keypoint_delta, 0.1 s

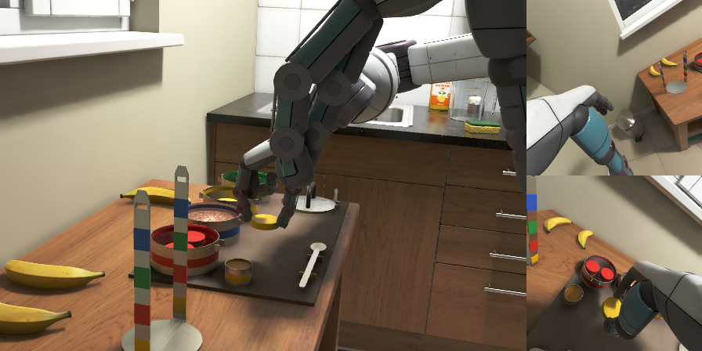R 22 347 1006, 0 100 0, -94 0 35, 27, tips 22 26 153, 22 92 154, 9 56 79. L 99 83 355, 0 100 0, 99 0 -10, 119, tips 22 14 152, 30 -130 154, 6 -130 154. Base. Camera 447, 1 26 96, 100 -5 0

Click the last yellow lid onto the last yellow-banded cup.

R475494448486500507512500489t501514498i502485498m500500500 L500500500500501499500500499 B500500500
